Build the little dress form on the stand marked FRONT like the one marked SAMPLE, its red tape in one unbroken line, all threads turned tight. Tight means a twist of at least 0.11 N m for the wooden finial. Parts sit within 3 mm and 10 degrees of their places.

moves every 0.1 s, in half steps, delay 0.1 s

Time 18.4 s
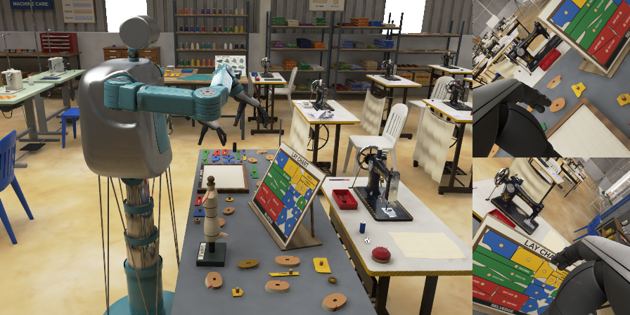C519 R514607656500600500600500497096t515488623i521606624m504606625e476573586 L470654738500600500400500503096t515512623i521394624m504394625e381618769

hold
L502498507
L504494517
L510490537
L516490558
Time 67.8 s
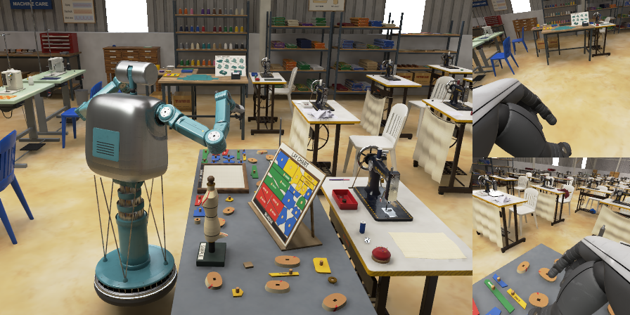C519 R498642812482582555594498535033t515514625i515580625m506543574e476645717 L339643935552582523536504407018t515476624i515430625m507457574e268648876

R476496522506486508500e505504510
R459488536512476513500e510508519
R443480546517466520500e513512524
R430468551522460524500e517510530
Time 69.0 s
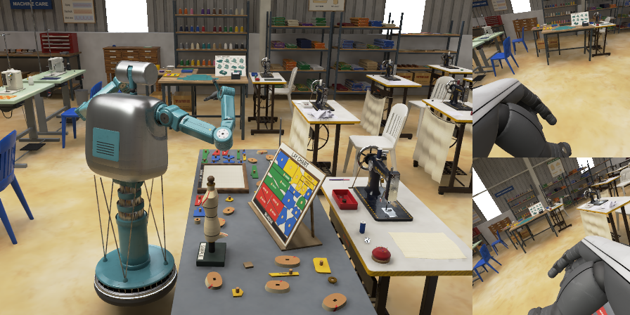C519 R462616832420538547551501586033t515514625i515580625m506543574e485646732 L339643935552582523536504407018t515476624i515430625m507457574e268648876

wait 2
R500500500
hold
R503500500t500497500i500503500
R510506501t500492500i500508500
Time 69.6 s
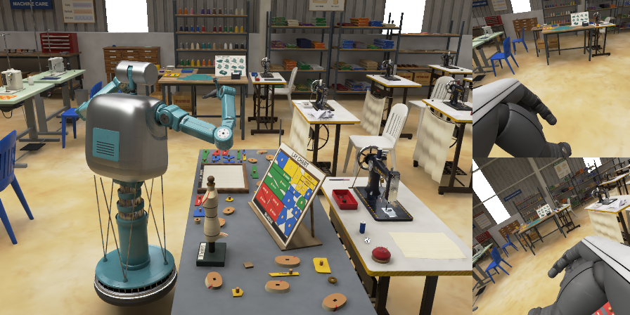C519 R460614832418534545548500588033t515514625i515580625m506543574e485646733 L339643935552582523536504407018t515476624i515430625m507457574e268648876

R520516504t500492500i500508500
R540532508498506496500
R561548512498512493500
R572558514495518490500i500501500
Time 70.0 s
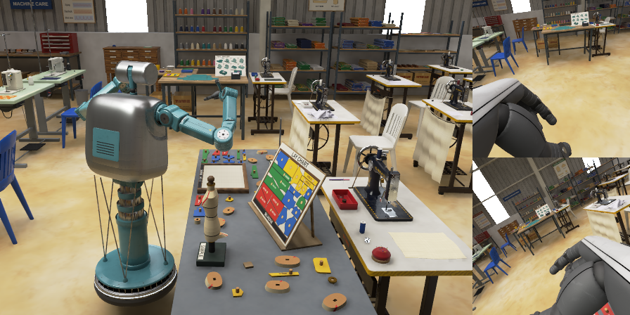C519 R465617833419535546550500587044t515506625i515587625m506543574e485648733 L339643935552582523536504407018t515476624i515430625m507457574e268648876

R578566514492520488500
R581568513490524487500
R581568513490526487500
R579568512489530485500
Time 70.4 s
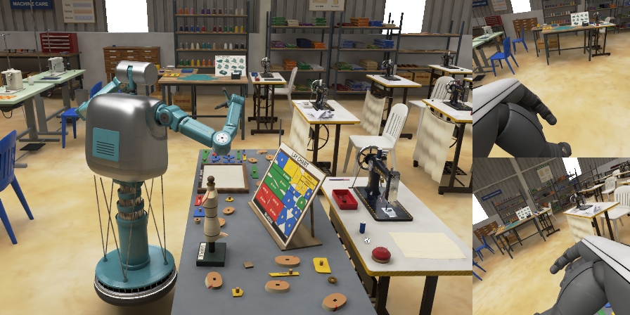C519 R481631836429544555561500579046t515505625i515588625m506543574e483652732 L339643935552582523536504407018t515476624i515430625m507457574e268648876

R577568511488532487500
R576568509486532488500
R574568508485532487500
R573568510485534487500
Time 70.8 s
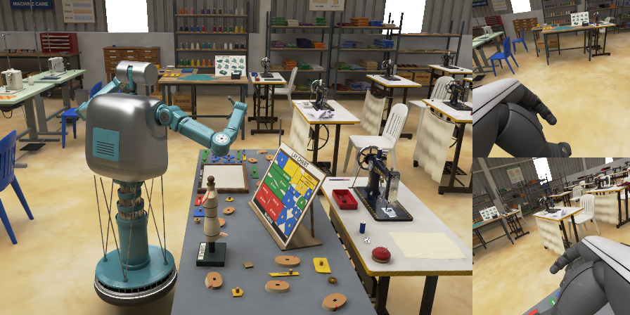C519 R499646839447554565577500564046t515505625i515588625m506543574e482653731 L339643935552582523536504407018t515476624i515430625m507457574e268648876

R573566510483534489500
R576566509483534489500
R576566509484534491500
R575566511484532491500
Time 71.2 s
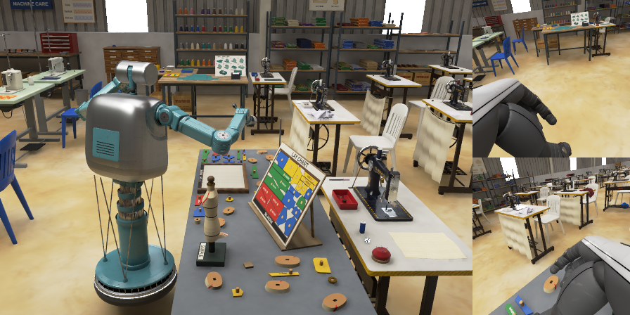C519 R516661840468566568590499544046t515505625i515588625m506543574e483650731 L339643935552582523536504407018t515476624i515430625m507457574e268648876

R575566511485532493500
R576568512484530494500
R578572514485530496500
R576572515487528497500
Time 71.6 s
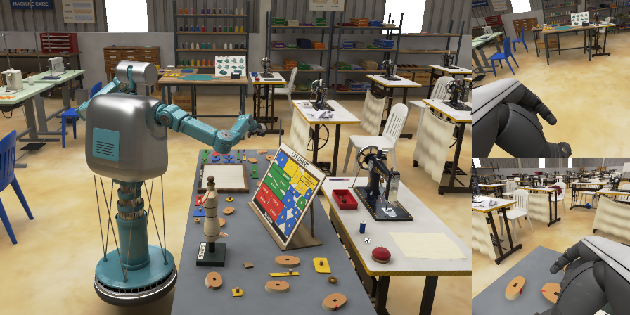C519 R532676842486575565597499523046t515505625i515588625m506543574e485653740 L339643935552582523536504407018t515476624i515430625m507457574e268648876

R572574514487524497500
R566570512488518498500
R555566510493514499500
R536552507
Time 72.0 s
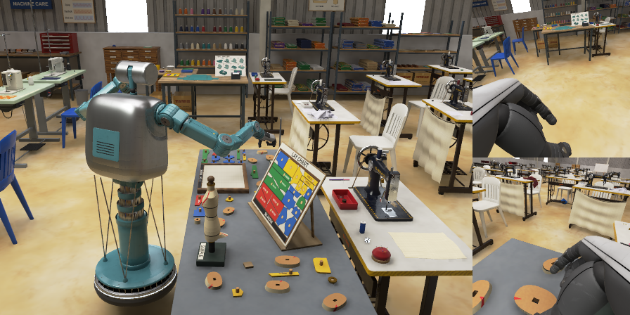C519 R548691845497581559600499507046t515505625i515588625m506543574e484661754 L339643935552582523536504407018t515476624i515430625m507457574e268648876

R516534506
R506514502501502498500
hold
hold
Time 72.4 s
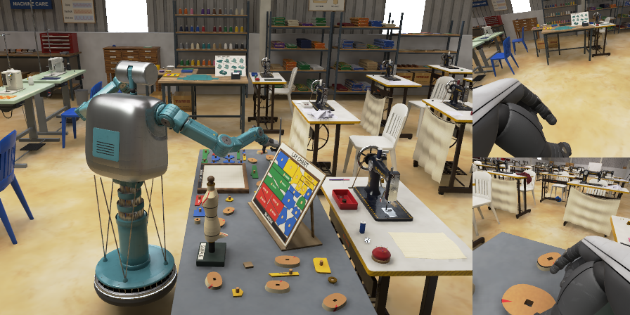C519 R553699845499582558600499503046t515505625i515588625m506543574e483664759 L339643935552582523536504407018t515476624i515430625m507457574e268648876

hold
R498506509
R499510517
R499520526
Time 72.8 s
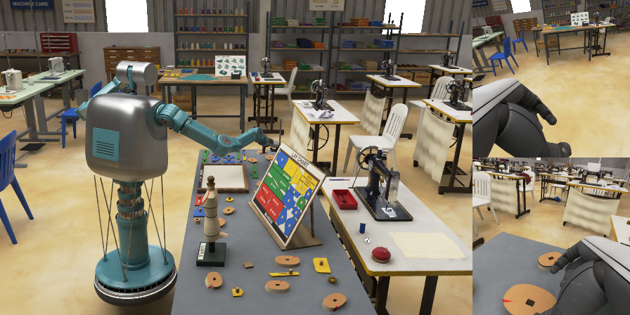C519 R553700847500581558600499503046t515505625i515588625m506543574e483664760 L339643935552582523536504407018t515476624i515430625m507457574e268648876

R498528527
R499534520
R499534510
R500530503
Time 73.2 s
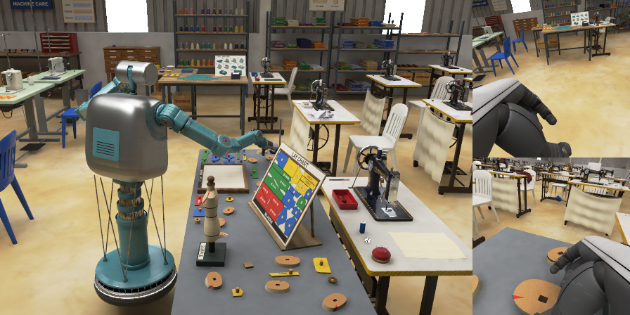C519 R553706851500581558600499503046t515505625i515588625m506543574e482666766 L339643935552582523536504407018t515476624i515430625m507457574e268648876

R500522500
R500512500
hold
hold
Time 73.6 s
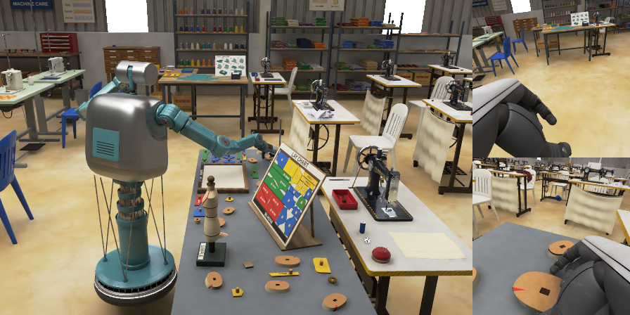C519 R553710851500581558600499503046t515505625i515588625m506543574e480667767 L339643935552582523536504407018t515476624i515430625m507457574e268648876

Rt500502500i500498500
Rt500504500i500495500
hold
Rt500504500i500495500
Rt500503500i500495500
Rt500503500i500495500
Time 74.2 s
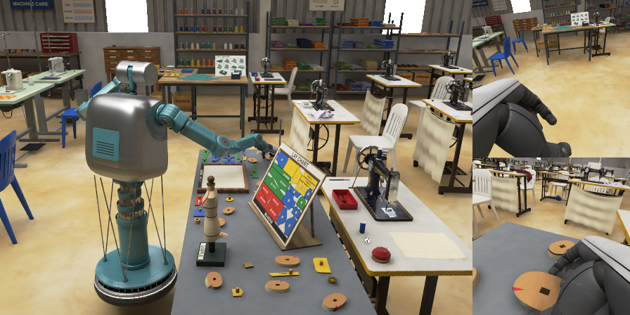C519 R553710851500581558600499503039t515509625i515582625m506543574e480667768 L339643935552582523536504407018t515476624i515430625m507457574e268648876

Rt500503500i500495500
Rt500504500i500495500
Ri500495500
Ri500497500
Rt500507499i501493499m500500498
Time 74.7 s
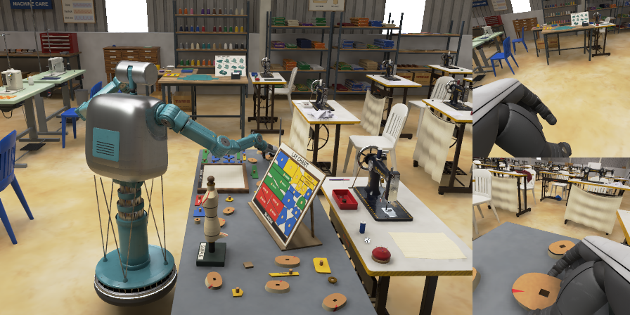C519 R553710851500581558600499503034t516511625i515577626m506543574e480667768 L339643935552582523536504407018t515476624i515430625m507457574e268648876

Rt500512499i501489498m500500497
Ri501489498m500500497
Rt500514499i501487498m500500497
Ri501488498m500500497
Rm500500497
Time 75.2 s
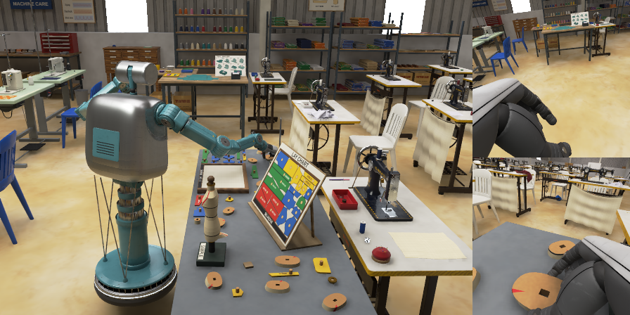C519 R553710851500581558600499503032t516512624i515576625m506544570e480667768 L339643935552582523536504407018t515476624i515430625m507457574e268648876

hold
R500498500m500500497
R501490498
R501478498m500500497
R500456497
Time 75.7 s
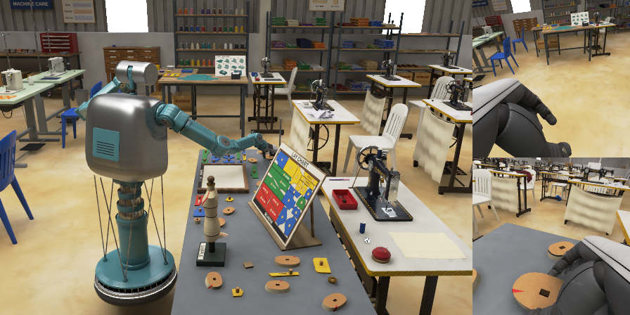C519 R553709851500582558600499503032t515512625i515576625m506544566e481667767 L339643935552582523536504407018t515476624i515430625m507457574e268648876

R498434496m500501498
R498414493e520468480
R498400490e522462480
R498394487e522460480
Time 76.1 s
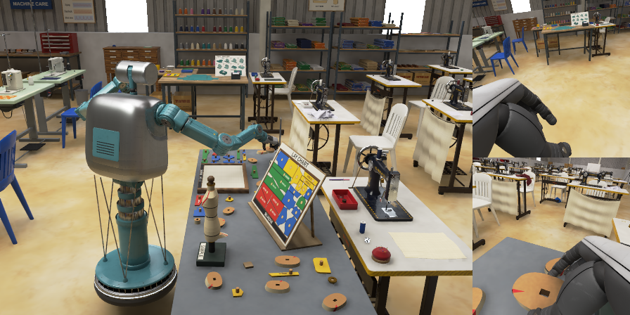C519 R553694850500581558600498502033t515512625i515576625m506544564e483663764 L339643935552582523536504407018t515476624i515430625m507457574e268648876

R497394485
R497394482
R497392479
R498394475502498501500
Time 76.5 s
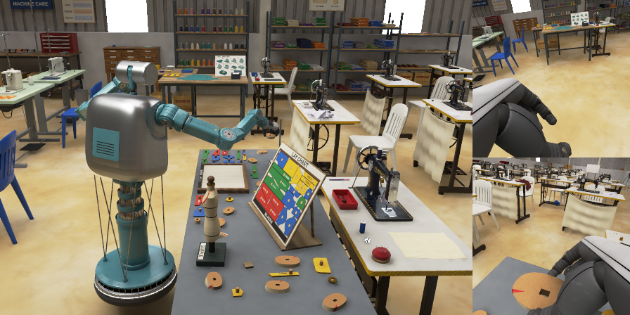C519 R552671847500581558600498502033t515512625i515576625m506545564e487655760 L339643935552582523536504407018t515476624i515430625m507457574e268648876

R499396473
R502398470503498500500
R504398464
R509402455503500500500
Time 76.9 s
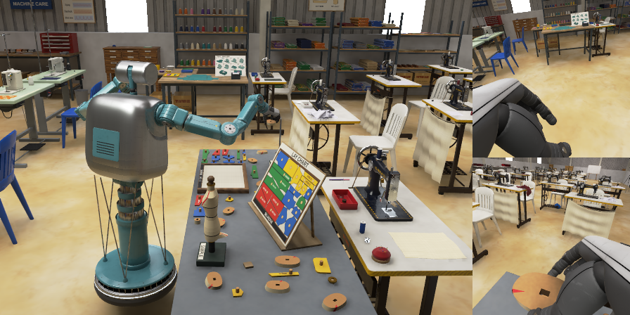C519 R552649841500580559600498503033t515512625i515576625m506545564e490647758 L339643935552582523536504407018t515476624i515430625m507457574e268648876

R514408446
R523422433
R531438424499502502500
R544462417496504502500
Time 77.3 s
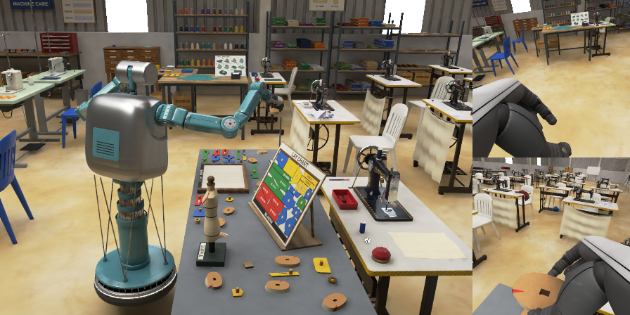C519 R556631828500580560600498503033t515512625i515576625m506545564e492638755 L339643935552582523536504407018t515476624i515430625m507457574e268648876

R551482415496504499500
R549500424496504499500
R542510438
R528514461
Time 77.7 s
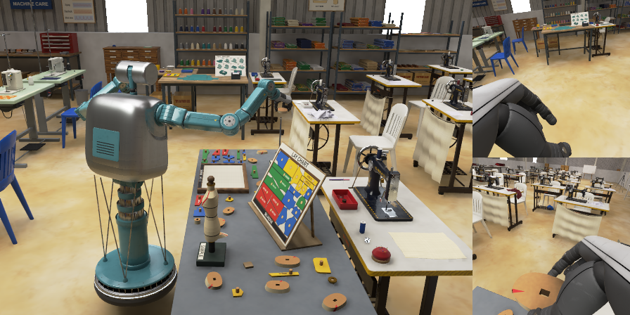C519 R564627813501581558600499501033t515512625i515576625m506545564e492633750 L339643935552582523536504407018t515476624i515430625m507457574e268648876

R515514479e497496482
R506508490
hold
hold
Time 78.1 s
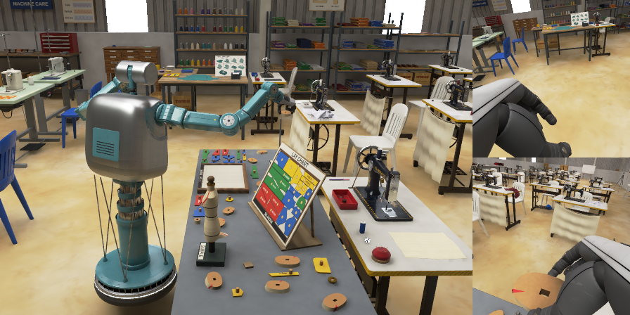C519 R569630807501582558600499500033t515512625i515576625m506545564e492632747 L339643935552582523536504407018t515476624i515430625m507457574e268647876

hold
R498502506
R492506512
R487510518
R483510523500500503500
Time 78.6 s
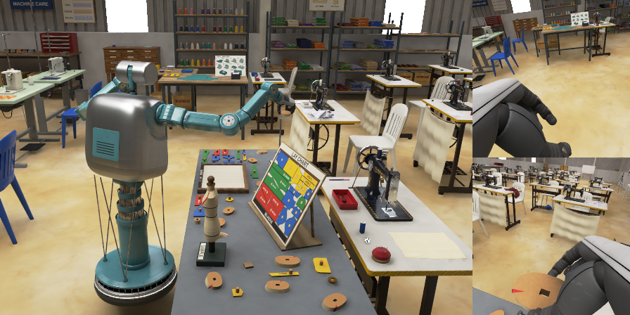C519 R568630808501582558600498500033t515512625i515576625m506545564e492633747 L339643935552582523536504407018t515476624i515430625m507457574e268647876

R484512525
R485514524
R487512518
R491510511
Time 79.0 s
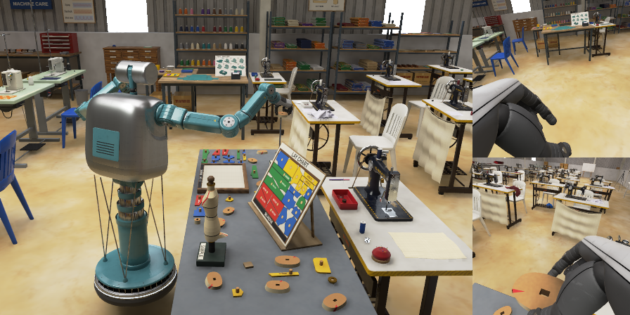C519 R565633813500582558600500500033t515512625i515576625m506545564e492635747 L339643935552582523536504407018t515476624i515430625m507457574e268647876

R496508505
R499510502
R500512500t502513498m500501499
R500514500
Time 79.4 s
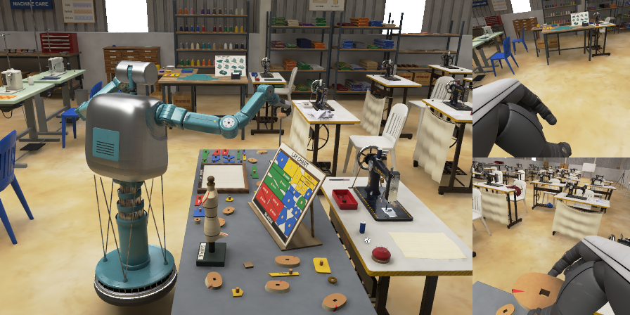C519 R563635814500582558600500500033t515512625i515576625m506545564e491636746 L339643935552582523536504407018t515476624i515430625m507457574e268647876

R500516500
R500520500
R501530498
R501542498
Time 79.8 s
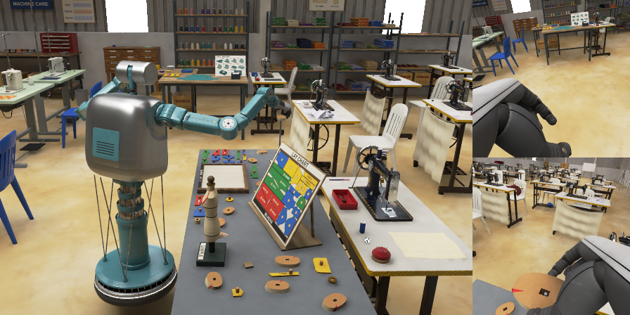C519 R563639814500582558600500500033t516512624i515576625m506546563e491637745 L339643935552582523536504407018t515476624i515430625m507457574e268647876

R500562500
R500578500
R500590500
R499592502
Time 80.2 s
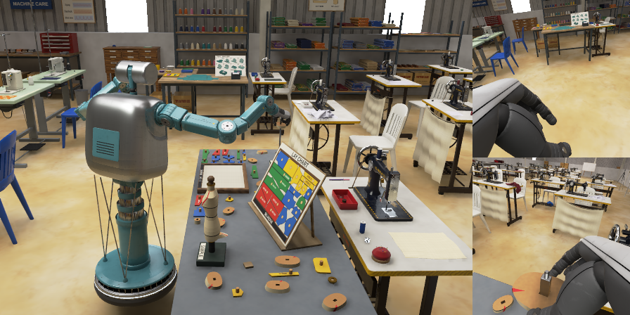C519 R564651814500582558600500500033t516512624i515576625m506546563e489640740 L339643935552582523536504407018t515476624i515430625m507457574e268647876

R500592500
R500592500t500513499e487536494
R500590500e487534497
R500582500
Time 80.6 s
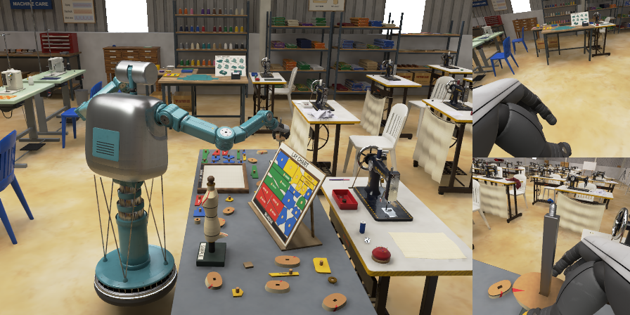C519 R564670814500582558600500500033t516512624i515576625m506546563e486648738 L339643935552582523536504407018t515476624i515430625m507457574e268647876

R499568502
R500554500
R500536500
R500524500t500510499i501491499
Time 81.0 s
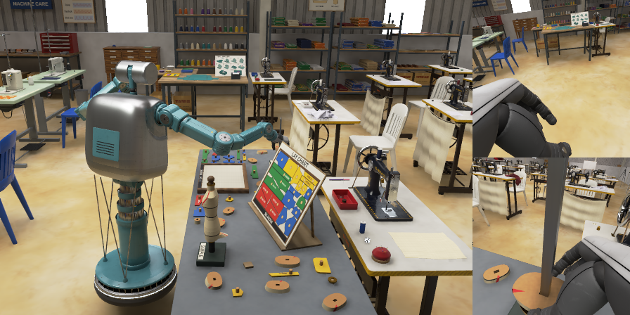C519 R563685814500582558600500500033t515512624i515576625m506546563e484655738 L339643935552582523536504407018t515476624i515430625m507457574e268647876

Rt500503500i500497500
R500504500t500499500i500501500
Rt500499500i500501500
Rt500498500i500502500
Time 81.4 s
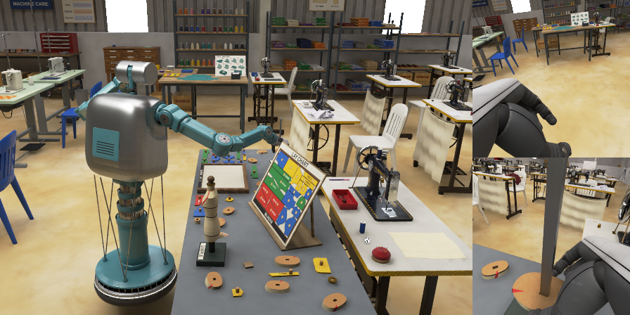C519 R563688814500582558600500500035t515511624i515577625m506546563e483656739 L339643935552582523536504407018t515476624i515430625m507457574e268647876

Rt500498500i500502500
Rt500495500i500507500m500499502
Rt500497500i500507500m500499505
Rt500499500m500500506
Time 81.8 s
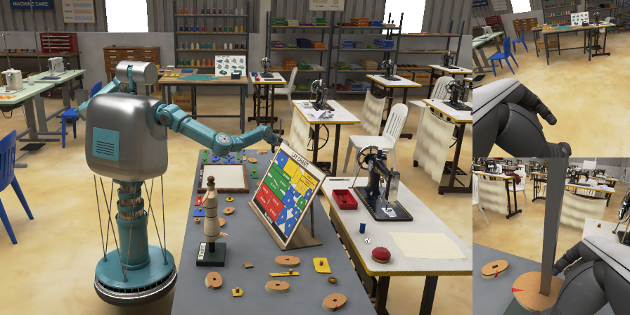C519 R563689814500582558600500500041t515507624i515582625m506545564e483656739 L339643935552582523536504407018t515476624i515430625m507457574e268647876

Rt500501500m500500506
Rm500500505
Rm500499505
hold
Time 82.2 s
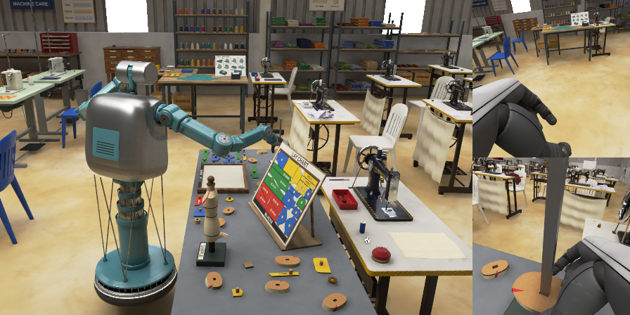C519 R563689814500582558600500500042t515508624i515585625m506544571e483656739 L339643935552582523536504407018t515476624i515430625m507457574e268647876

hold
R501492493
R501482480
R504478461490496499500
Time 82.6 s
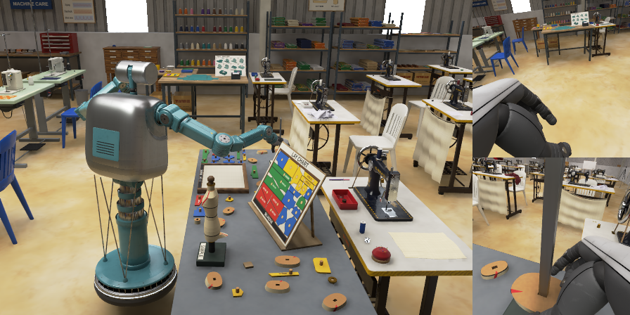C519 R564687813500582558600500500042t515508624i515585625m506544574e483656738 L339643935552582523536504407018t515476624i515430625m507457574e268647876

R507480448479492500500
R510490448464486499500
R508502454451480495500t500497500i501503500
R507508461446478493500t500496500i501505500
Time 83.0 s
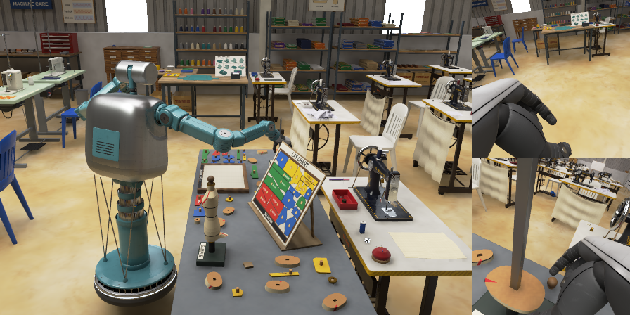C519 R565685804498589545600500506042t515508624i515585625m506544574e485649734 L339643935552582523536504407018t515476624i515430625m507457574e268647876

R504512464444480492500t500496500i500504500
R503516469444480489500
R502518470444478486500
R501518472445478485500
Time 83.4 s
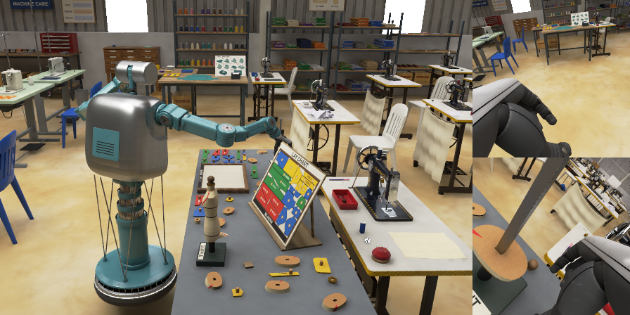C519 R566688793501600501597499524048t515504624i515590625m506544574e487643738 L339643935552582523536504407018t515476624i515430625m507457574e268647876

R499516470446478483500
R499518470447478482500
R500518466447478479500
R501518462450478476500
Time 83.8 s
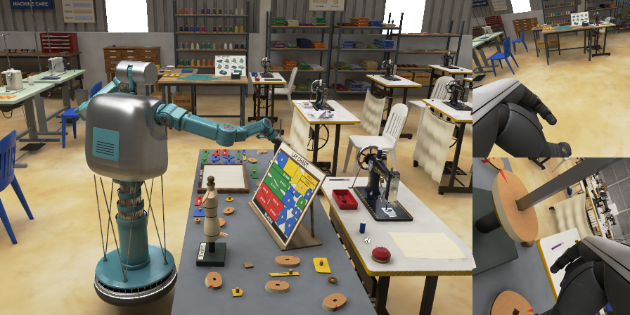C519 R566692786516592463592500540048t515504624i515590625m506544574e488643739 L339643935552582523536504407018t515476624i515430625m507457574e268647876

R502520460451480474500
R505526460457482477500
R505530463466484479500
R505530473479490488500
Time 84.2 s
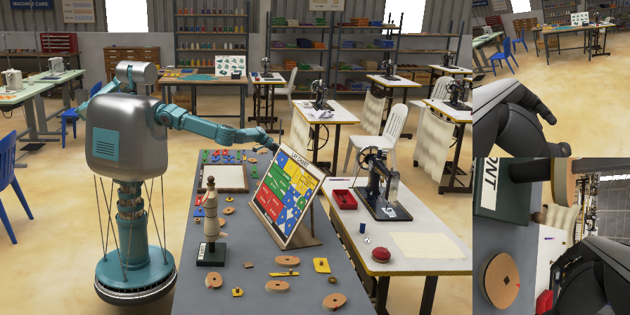C519 R568696776538570439585500553048t515504624i515590625m506544574e487643736 L339643935552582523536504407018t515476624i515430625m507457574e268647876

R502528486491496495500
R501518496
hold
hold
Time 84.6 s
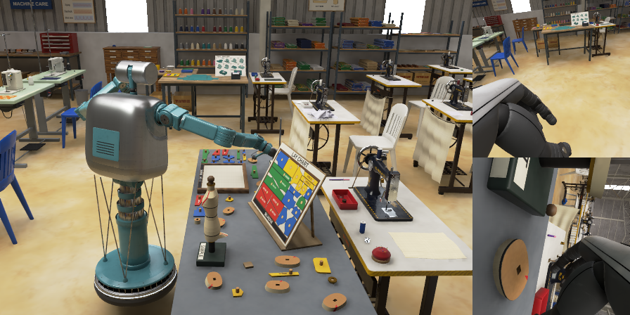C519 R569700773543564436583500555048t515504624i515590625m506544574e486644735 L339643935552582523536504407018t515476624i515430625m507457574e268647876

R500500500
R499502502
R495504506
R491510513500498500500
R488520521
R485528524
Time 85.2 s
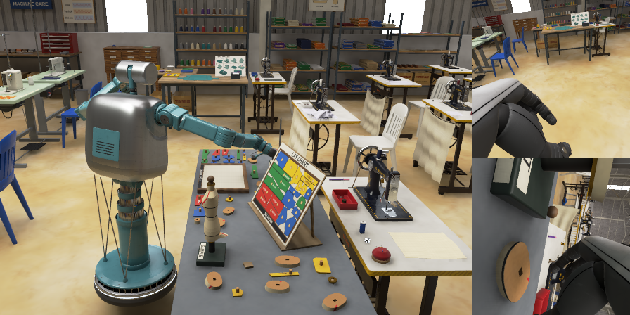C519 R568701774543564436583500556048t515504624i515590625m506544574e486645736 L339643935552582523536504407018t515476624i515430625m507457574e268647876

R490532518
R495534509
R497532503
R499522502
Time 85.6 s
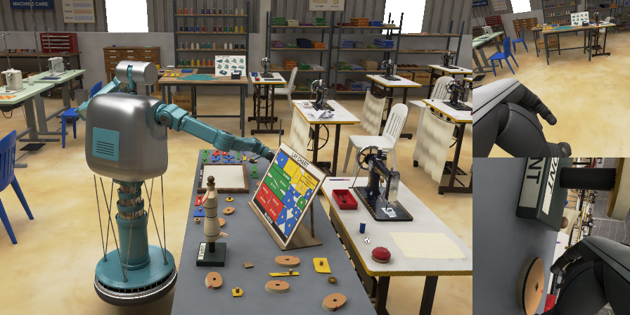C519 R566707778543564437583500556048t515504624i515590625m506544574e485651739 L339643935552582523536504407018t515476624i515430625m507457574e268647876

R500512500
hold
hold
Rt500503500i500497500
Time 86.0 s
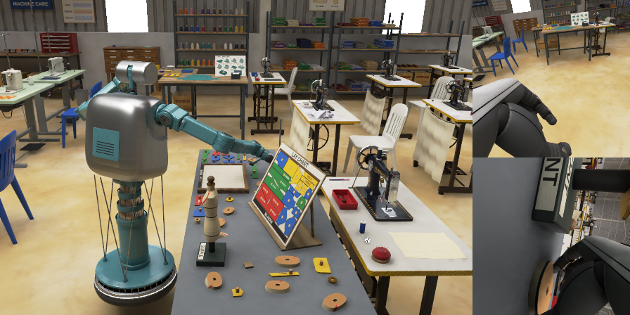C519 R566711778543564437583500556048t515504624i515590625m506544574e485653740 L339643935552582523536504407018t515476624i515430625m507457574e268647876

Rt500506500i500495500
Ri500495500
Rt500505500i500495500
Rt500504500i500495500
Rt500504500i500495500
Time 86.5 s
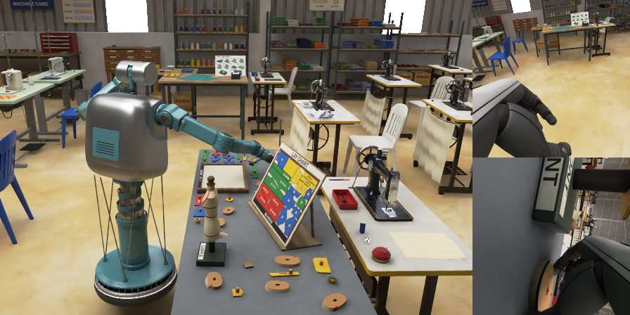C519 R566711778543564437583500556039t515510624i515583625m506544574e485653740 L339643935552582523536504407018t515476624i515430625m507457574e268647876

Rt500504500i500495500
Rt500502500i500497500
Rt501506500i501493500m500500498
Rt501511499i501489499m500500497
Rm500500497
Rt500513499i501487499m500500497
Rt500513499m500500497
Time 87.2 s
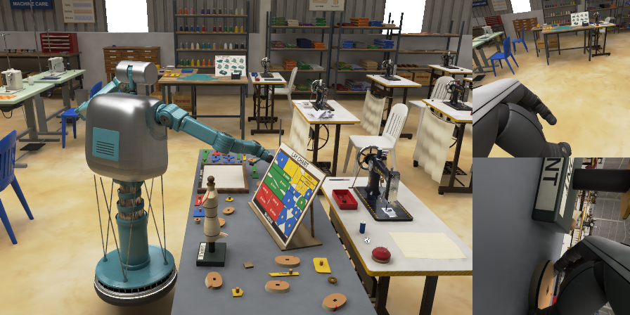C519 R566711778543564437583500556035t516512624i515580626m506544571e485653740 L339643935552582523536504407018t515476624i515430625m507457574e268647876

Ri501487498m500500497
Rm500500497
R500498500
R498490499m500500497
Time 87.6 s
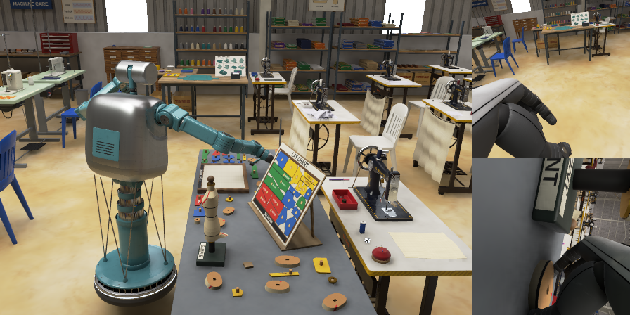C519 R566711778543564437583500556035t515512624i515579625m506544567e485653740 L339643935552582523536504407018t515476624i515430625m507457574e268647876

R498478499
R498456493i501488499m500500497
R495438485500496500500
R491426474500488500500
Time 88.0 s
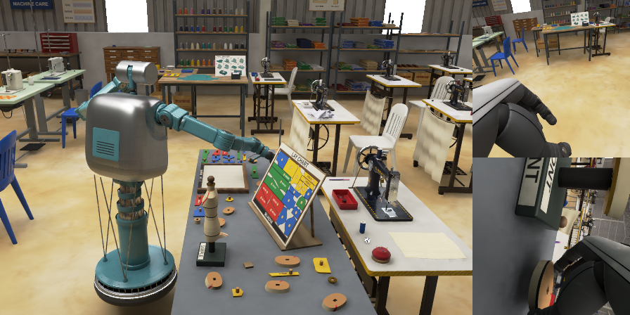C519 R565704777544564437583499556035t515512624i515579625m506544564e485650738 L339643935552582523536504407018t515476624i515430625m507457574e268647876

R485424469500476500500
R479428472501464498500e498302480
R474438478502454501500e483318499
R471446481500450503500
